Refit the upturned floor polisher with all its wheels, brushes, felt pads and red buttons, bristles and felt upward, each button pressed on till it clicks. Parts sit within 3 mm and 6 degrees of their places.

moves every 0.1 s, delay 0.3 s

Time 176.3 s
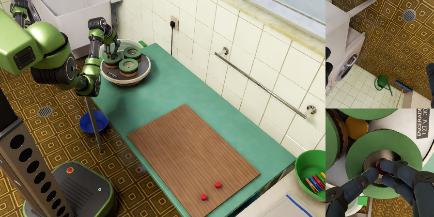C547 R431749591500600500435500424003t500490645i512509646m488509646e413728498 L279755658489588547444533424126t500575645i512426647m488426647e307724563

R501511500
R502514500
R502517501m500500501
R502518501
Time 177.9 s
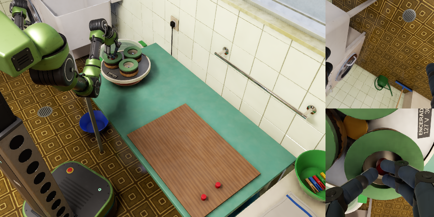C547 R431750591497600502435500424004t500489645i512510646m488510647e414729498 L278754657489588547444534424126t500575645i512426647m488426647e307724563

R500499499
R500494498t500492500i500511502m500510501
R500489497t500486500i500519501m500518500
R499486497t500487500i500521499m500520499
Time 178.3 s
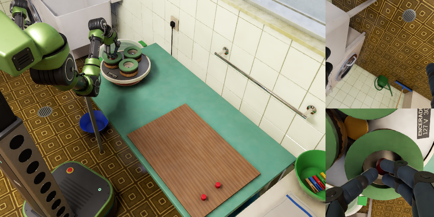C547 R431750591500600500435500424003t500489645i512509647m488510647e414728499 L278755658489588547444534424126t500575645i512426647m488426647e307724563

R499484497i500510498m500510499
R500488497i500501498m500501499
Ri500496499
R501497499
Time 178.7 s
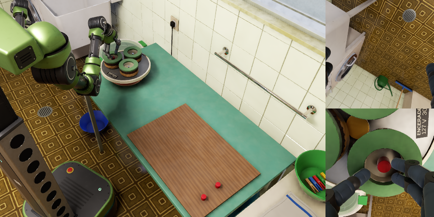C547 R431748591500600500435500424033t500477645i512527648m488526648e413728499 L279755658489588547444533424126t500575645i512426647m488426647e307724563

hold
hold
hold
hold
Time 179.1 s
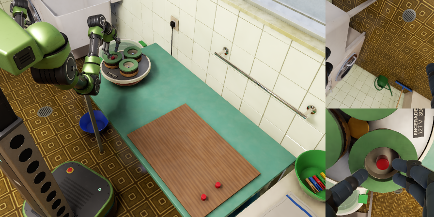C547 R431745591500600500435500424033t500475645i512525647m488525647e413727500 L279755658489588547444533424126t500575645i512426647m488426647e307724563

R503499493500501500500
R508499487500503500500
R517499475500506500500
R526498463500510500500
R534498450500513500500
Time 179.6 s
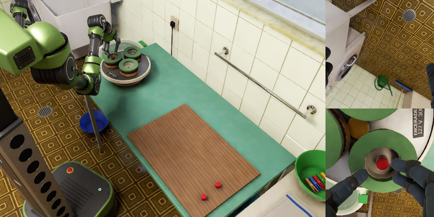C547 R431745590500600500435500424033t500475645i512524647m488525647e413727500 L279755658489588547444533424126t500575645i512426647m488426647e307724563

R539497442500515500500
R542497437500516500500
R543498435500516500500
R544499434500516500500
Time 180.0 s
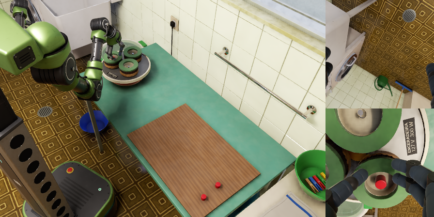C547 R439745580500600500427500431033t500475645i512524647m488525647e415731494 L279755658489588547444533424126t500575645i512426647m488426647e307724563

R544501434499516500500
R543503436499515500500
R542504438499514500500
R541506439500515500500
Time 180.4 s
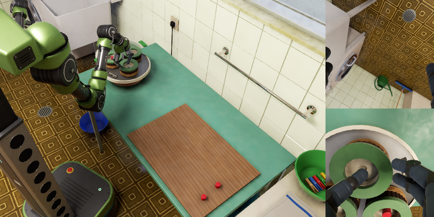C547 R452744560500600501417500444033t500475645i512524647m488525647e419738483 L279755658489588547444533424126t500575645i512426647m488426647e307724563

R541508439500517500500
R541510437500518500500
R542511436499518500500
R543511435499518500500
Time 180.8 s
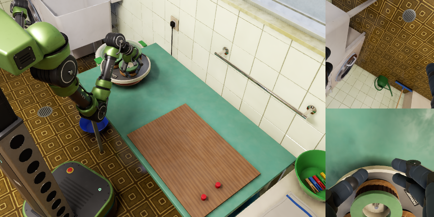C547 R465746542500600500409500458033t500475645i512524647m488525647e422742472 L279755658489588547444533424126t500575645i512426647m488426647e306724563

R544511435499517499500
R544511435499517499500
R543511435499517499500
R543511435500517500500
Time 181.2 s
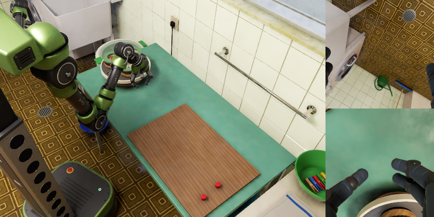C547 R477749523499600500403499476033t500475645i512524647m488525647e422745462 L279755658489588547444533424126t500575645i512426647m488426647e306724563

R543511435500517500500
R544511435500517500500
R544511435499517499500
R544511435499517499500
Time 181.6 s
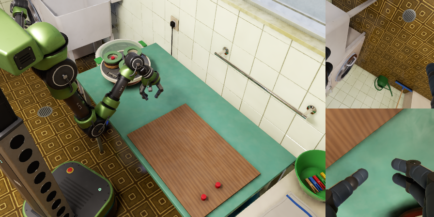C547 R491752503499600500400499494033t500475645i512524647m488525647e422746454 L279755658489588547444533424126t500575645i512426647m488426647e306724563

R544511435499517499500
R544511435499517499500
R543511435500517500500
R543512435500517500500
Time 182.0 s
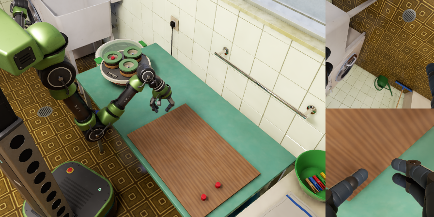C547 R504756484499600500401499512033t500475645i512524647m488525647e424747450 L279755658489588547444533424126t500575645i512426647m488426647e306724563

R543511435500517500500
R544511435499517499500
R543511434499516499500
R544511434499516499500
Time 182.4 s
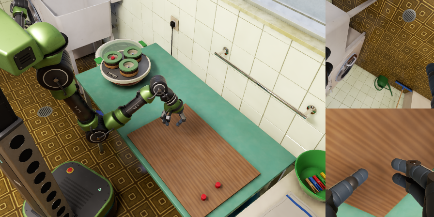C547 R517759464499600501404499529033t500475645i512524647m488525647e428746447 L279755658489588547444533424126t500575645i512426647m488426647e306724563

R543511435499517499500
R543511435499517499500
R543511435500517499500
R543510435500517500500
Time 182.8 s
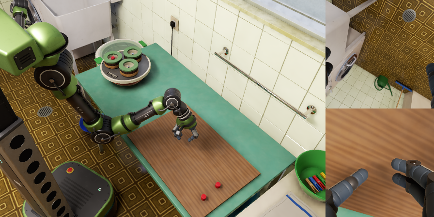C547 R530763445499600500411499545033t500475645i512524647m488525647e436744444 L279755658489588547444533424126t500575645i512426647m488426647e306724563

R543510435500517500500
R543510435499517499500
R543511436499516499500
R540510440499515499500
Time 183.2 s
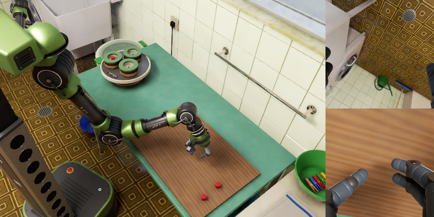C547 R544766425499600501421499561033t500475645i512524647m488525647e447740440 L279755658489588547444533424126t500575645i512426647m488426647e306724563

R536508446499514499500
R528506458500511499500
R520504470500508499500
R511502482
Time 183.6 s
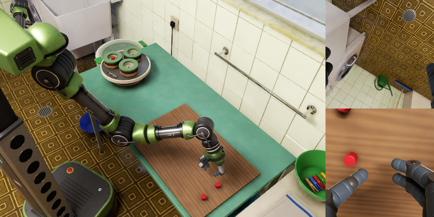C547 R556770406499600500432499573033t500475645i512524647m488525647e460733433 L279755658489588547444533424126t500575645i512426647m488426647e306724563

hold
hold
hold
hold
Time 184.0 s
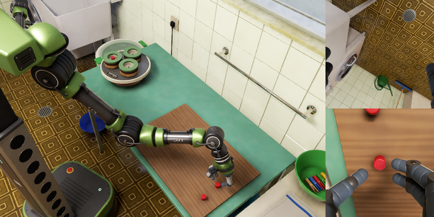C547 R563771397500600500438499579033t500475645i512524647m488525647e468726428 L279755658489588547444533424126t500575645i512426647m488426647e306724563

hold
hold
R499499500
R498500501
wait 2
R499499500
hold
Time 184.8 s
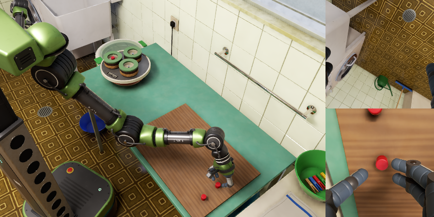C547 R563772396500600500439500579033t500475645i512524647m488525647e468726428 L279755658489588547444533424126t500575645i512426647m488426647e307724563

hold
R500503500
R500508500500501500500t500503500i500497500m500496500
R500515500t500503499m500497499
R500520500t500502500m500497500
R499520500t500503499i500498499m500497499
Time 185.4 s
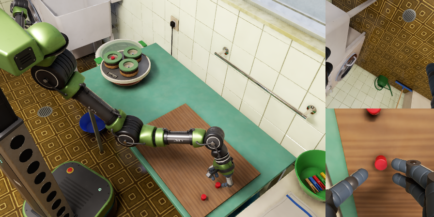C547 R563772397500600500439500579033t500475645i512524647m488525647e468726428 L279755658489588547444533424126t500575645i512426647m488426647e306724563

R499516500t500499500i500499500m500500501
R499510500t500502499i500497499m500498499
Rt500499501i500500501m500501500
Rt500500501m500499500
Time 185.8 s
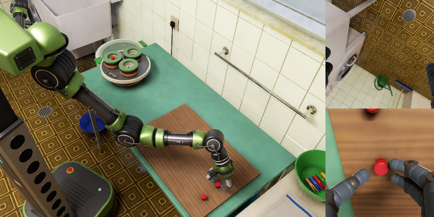C547 R563777397500600500439500580027t500478645i512521646m488521647e468726428 L279755658489588547444533424126t500575645i512426647m488426647e306724563

Rt500502501i500497501m500497501
Rt500504500i500495500m500496500
Rt500505500i500494500m500495500
Rt500505500i500494500m500494500
